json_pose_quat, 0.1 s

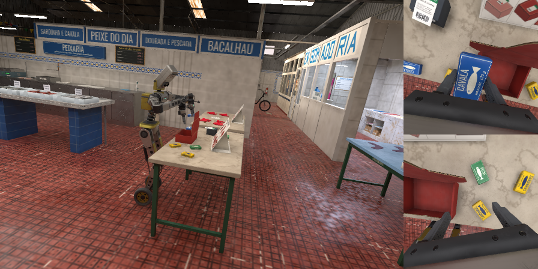R 375 -245 243, 21 3 -98, 25 -97 2, 95. L 405 127 253, 22 0 -98, -4 -100 0, 59. Base. Camera 711 -2341 711, -7 96 -26, 99 10 10
{"right": {"position": [0.375, -0.245, 0.243], "rotation": [0.002, -0.986, -0.129, -0.108], "gripper": 0.095}, "left": {"position": [0.405, 0.127, 0.253], "rotation": [0.000, -0.994, 0.019, -0.109], "gripper": 0.059}, "base": [0.000, 0.000, 0.000]}

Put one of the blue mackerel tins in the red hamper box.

{"right": {"position": [0.356, -0.263, 0.200], "rotation": [0.001, -0.977, -0.199, -0.072]}, "left": {"position": [0.401, 0.088, 0.217], "rotation": [0.000, -0.997, 0.028, -0.072], "gripper": 0.049}}
